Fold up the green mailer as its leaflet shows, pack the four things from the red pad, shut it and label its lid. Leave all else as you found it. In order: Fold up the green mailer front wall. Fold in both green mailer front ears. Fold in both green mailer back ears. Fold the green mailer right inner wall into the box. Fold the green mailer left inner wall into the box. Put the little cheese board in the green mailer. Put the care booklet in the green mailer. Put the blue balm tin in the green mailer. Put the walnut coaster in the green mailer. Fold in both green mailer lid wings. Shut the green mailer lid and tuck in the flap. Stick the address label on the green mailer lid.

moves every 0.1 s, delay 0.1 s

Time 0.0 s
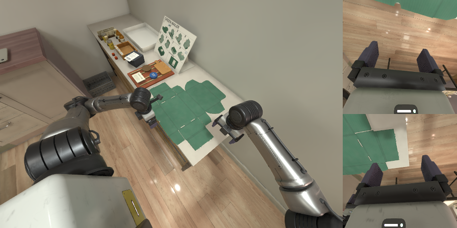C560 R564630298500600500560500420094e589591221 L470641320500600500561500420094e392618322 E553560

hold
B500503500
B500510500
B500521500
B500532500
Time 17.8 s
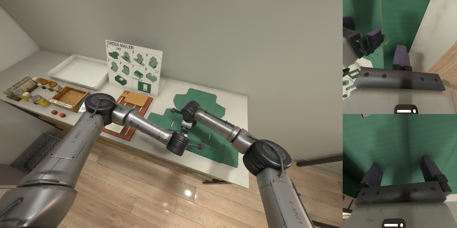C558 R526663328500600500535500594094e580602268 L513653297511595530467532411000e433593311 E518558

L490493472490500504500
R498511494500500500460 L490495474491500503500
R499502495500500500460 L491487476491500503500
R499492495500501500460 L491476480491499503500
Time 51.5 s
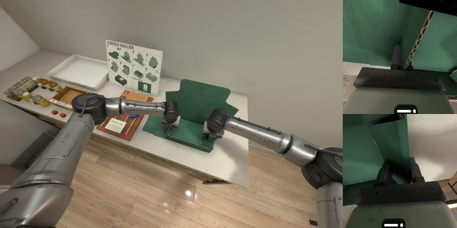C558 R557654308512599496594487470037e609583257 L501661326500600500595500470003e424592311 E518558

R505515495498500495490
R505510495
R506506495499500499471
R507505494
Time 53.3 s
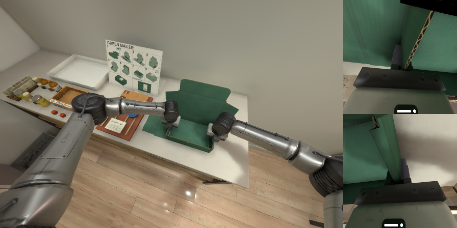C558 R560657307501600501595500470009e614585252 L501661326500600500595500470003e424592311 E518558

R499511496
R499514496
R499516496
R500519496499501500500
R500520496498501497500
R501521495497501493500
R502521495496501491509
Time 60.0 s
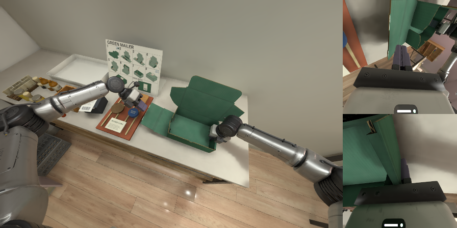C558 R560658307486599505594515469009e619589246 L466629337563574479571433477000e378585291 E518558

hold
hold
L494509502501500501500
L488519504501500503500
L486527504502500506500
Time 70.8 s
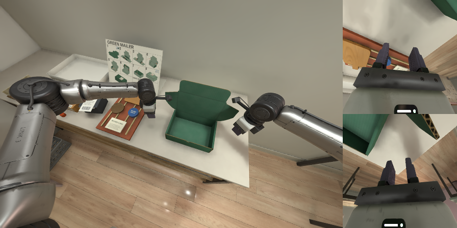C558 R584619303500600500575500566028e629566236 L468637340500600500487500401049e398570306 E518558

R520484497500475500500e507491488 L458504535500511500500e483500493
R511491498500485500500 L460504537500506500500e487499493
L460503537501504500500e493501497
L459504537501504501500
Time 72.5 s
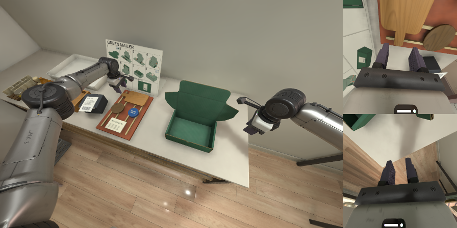C558 R588616303500600500562500579028e631564233 L418642385500600500468500405049e401577307 E518558

L501501500
hold
L501500500
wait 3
L501508500
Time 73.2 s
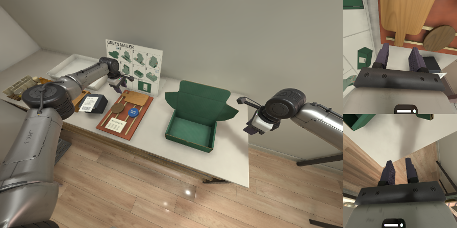C558 R588616303500600500562500579028e631564233 L418642385500600500468500405049e401577307 E518558

L501517500
R501500500 L501522500
L501523500
L501520500
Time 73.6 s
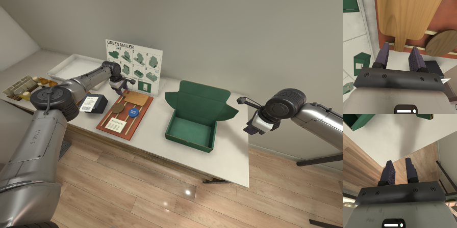C558 R588616303500600500562500579028e631564233 L419650385500600500468500405049e404582307 E518558

L500516500
L499513500
L499511500
L500509499500501500460
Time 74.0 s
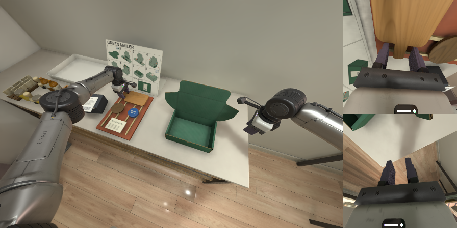C558 R588616303500600500562500579028e631564233 L419655385501600500468500405049e406585308 E518558

L500509498501501501460
L500509498501500501460
L500509498500500501460
L501509498501500501463
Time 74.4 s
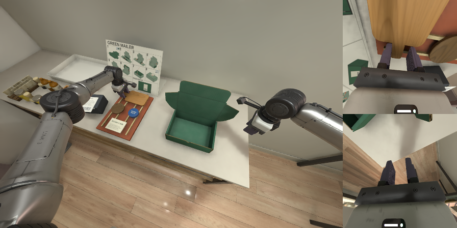C558 R588616303500600500562500579028e631564233 L418654385501600499467500406028e406585308 E518558

hold
L500509496
hold
hold
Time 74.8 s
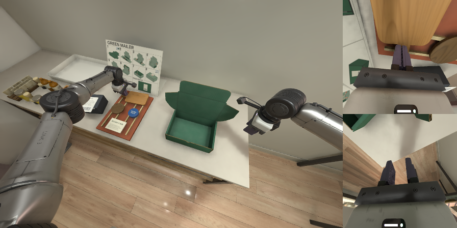C558 R588616303500600500562500579028e631564233 L419654385501600501467501406000e406585307 E518558

hold
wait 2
L501500497
L500492497500499501540
L498483497500494500540
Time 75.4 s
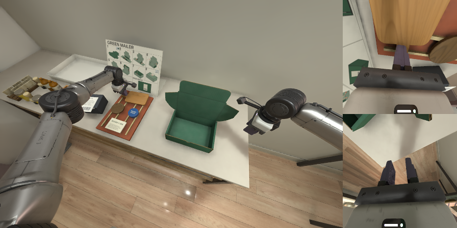C558 R588616303500600500562500579028e631564233 L419653385500600500468500405000e404584307 E518558

L496479498500489500540e489485499
L497484499500491500540
L499491499500497500540
L501497499500500500540
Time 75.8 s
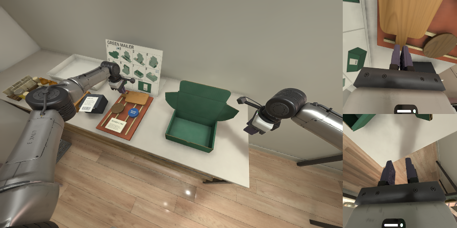C558 R588616303500600500562500579028e631564233 L418646384500600500478500402015e401579306 E518558

L500499500500500500540
L500500501500500500532
L500500500
hold
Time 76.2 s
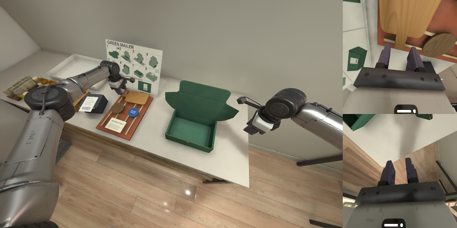C558 R588616303500600500562500579028e631564233 L418646384500600500478500402055e401579307 E518558

hold
hold
hold
L499508500500500500494
L499517500500501500500
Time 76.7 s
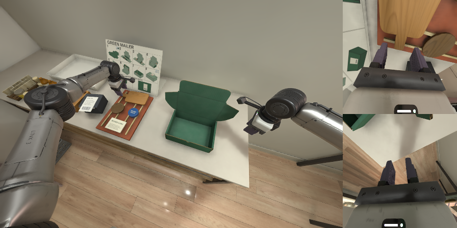C558 R588616303500600500562500579028e631564233 L417647384500600500478500402056e401580306 E518558

L500520499
L501517500
L500514500
L500511500
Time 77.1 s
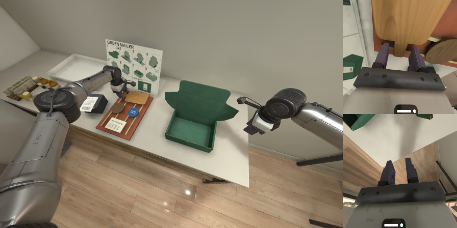C558 R588616303500600500562500579028e631564233 L418655384500600500477500403050e403584307 E518558

L500507500
hold
hold
L499500500500500500460
L499500500500500500460
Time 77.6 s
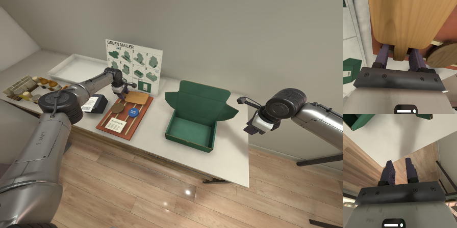C558 R588616303500600500562500579028e631564233 L418657384500600500477500403050e404585307 E518558

L500500500500500500460
hold
L500500500500500500460
L500500500500500500467
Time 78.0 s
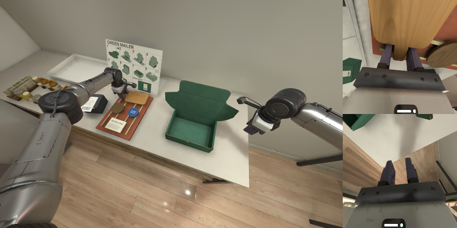C558 R588616303500600500562500579028e631564233 L417657384500600500477500403028e404585307 E518558

hold
hold
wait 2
L500489500
L500476499
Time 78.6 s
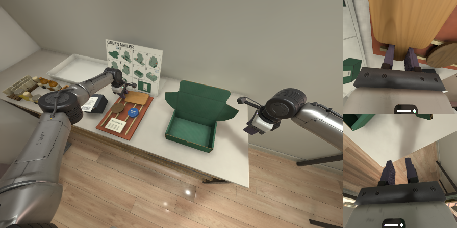C558 R588616303500600500562500579028e631564233 L418655384500600500477500403027e403585307 E518558

L501466499e488478499
L505463495
L518468485
L529478475499501500500
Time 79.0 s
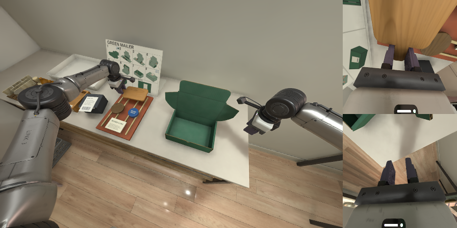C558 R588616303500600500562500579028e631564233 L423639379500600501477501403027e396575305 E518558

L537489468499502500500
L541495465500502499500
L542498463500502499500e491493495
L542499463499502499500e498493499
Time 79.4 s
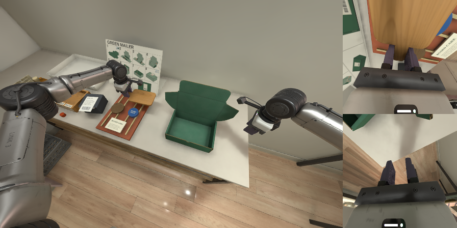C558 R588616303500600500562500579028e631564233 L440637364499600501474501403027e391572302 E518558

L542499464499502499500e501495501
L542499464499502499500e506499503
L541499463499502499500e507500504
L542498464500502499500e510497506
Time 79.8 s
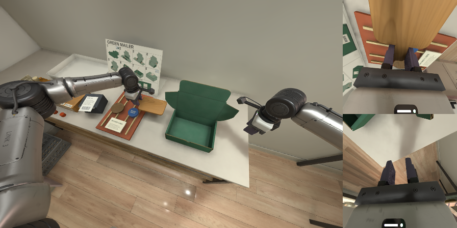C558 R588616303500600500562500579028e631564233 L456637351500600500472500404027e392570303 E518558

L543499465500502499500e516498508
L544499466499502500500e521499510
L545500469499502500500e527501512
L548500474e532501513
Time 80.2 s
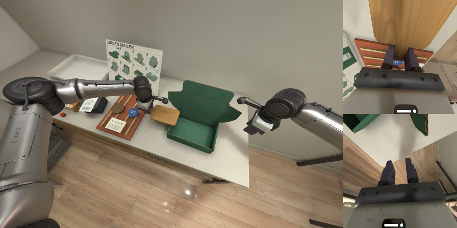C558 R588616303500600500562500579028e631564233 L477636335499600500469500405027e401569307 E518558

L550501478e537502512
L551501480e541503512
L552501481e544502511
L551501482e545502508
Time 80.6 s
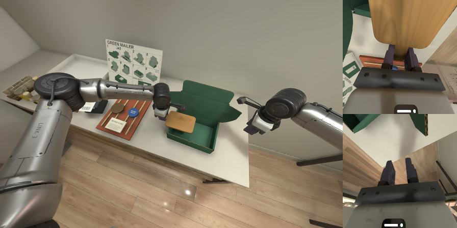C558 R588615303500600500562500579028e631564233 L500637326499600500469500405027e419570313 E518558

L545501484e539504505
L536500487e533502503
L520501493
hold
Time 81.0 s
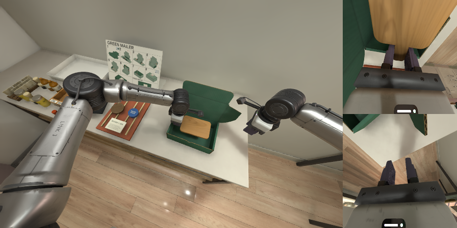C558 R588616303500600500562500579028e630564233 L512637322499600500469500405027e434571315 E518558

L500499500
hold
L501501500500501499500
L505506501500503499500
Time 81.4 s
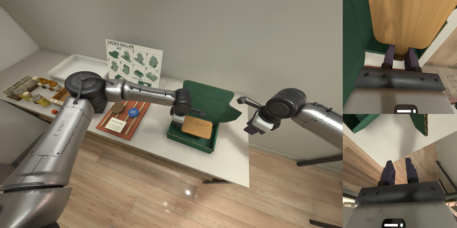C558 R588616303500600500562500579028e631564233 L513638322500600500468500405027e434571315 E518558

L508513502500504500500
L507523502500503500500
L503530501
L500533500
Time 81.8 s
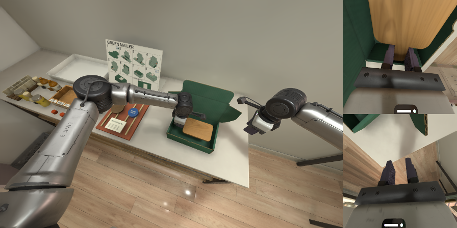C558 R588616303500600500562500579028e631564233 L515649323499600500464500407027e437577314 E518558

L500532500
L500528500
L500522500e503511498
L500516500e503506499
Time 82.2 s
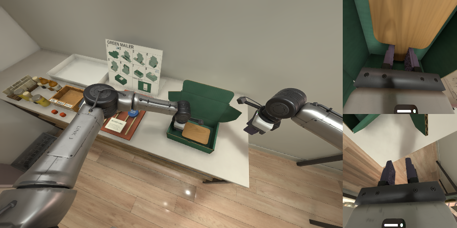C558 R588616303500600500562500579028e631564233 L515660323499600500464500407027e439585313 E518558

L501510500500500499522
L500505500
hold
hold
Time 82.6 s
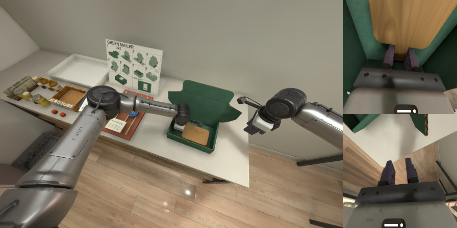C558 R588616303500600500562500579028e631564233 L515662323500600500464500407029e440585313 E518558

hold
hold
hold
hold
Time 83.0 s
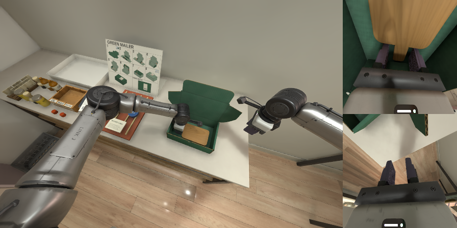C558 R588616303500600500562500579028e631564233 L515662323500600500464500407049e439586313 E518558

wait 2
L500483500
L499465500
L497452501
L491450501500500501537e485469502
